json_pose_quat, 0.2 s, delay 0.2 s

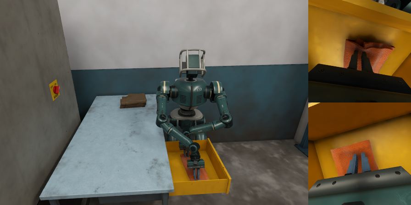R 582 9 683, 36 9 -93, 11 -99 -5, 12. L 350 -36 679, 4 6 -100, -11 99 6, 12. Base. Camera 1581 -216 1686, -91 -5 -41, -5 100 -1
{"right": {"position": [0.582, 0.009, 0.683], "rotation": [0.034, -0.981, -0.050, -0.184], "gripper": 0.012}, "left": {"position": [0.350, -0.036, 0.679], "rotation": [0.021, -0.055, 0.998, 0.030], "gripper": 0.012}, "base": [0.000, 0.000, 0.000]}

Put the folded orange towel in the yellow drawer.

{"right": {"position": [0.582, 0.009, 0.677], "rotation": [0.034, -0.981, -0.050, -0.183]}, "left": {"position": [0.350, -0.035, 0.670]}}
